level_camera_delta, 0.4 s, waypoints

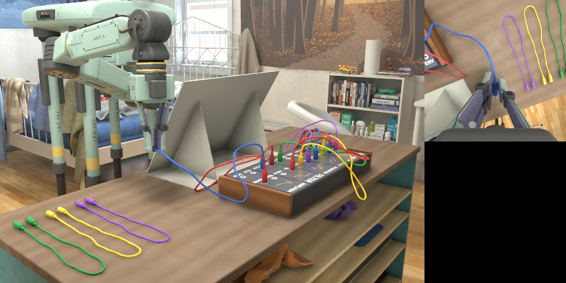R -127 224 883, 1 100 -8, -89 -3 -45, 11. Base. Camera 368, 0 24 97, 100 0 0

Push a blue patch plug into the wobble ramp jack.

R578493476494568500498 B500500500
